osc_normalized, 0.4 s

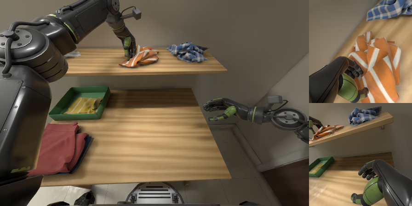R 396 -246 240, 1 83 -56, 100 0 1, 52, tips 15 13 125, 21 80 125, 4 80 125, -12 81 122, -28 83 110. L 660 125 381, -17 5 -99, -95 28 17, 37, tips 15 -21 124, 21 -73 125, 4 -73 126, -12 -74 122, -28 -76 109. Base. Head 0 46. Camera 103 -2 605, 70 0 -72, 0 -100 0

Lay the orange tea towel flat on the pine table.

[0.000, 0.000, 0.000, 0.000, 0.000, 0.000, -0.07, 0.000, 0.000, 0.000, 0.000, 0.000, 0.000, 0.000, 0.000, 0.000, 0.000, 0.000, 0.000, 0.000, 0.000, 0.000, 0.004, -0.003, -0.009, 0.000, 0.000, 0.000, 0.22, 0.000, 0.000, 0.000, 0.006, -0.004, 0.001, 0.000, 0.000, 0.000, 0.000, 0.000, 0.000, 0.000, 0.000, 0.000, 0.000, 0.000, 0.000, 0.000, 0.000]
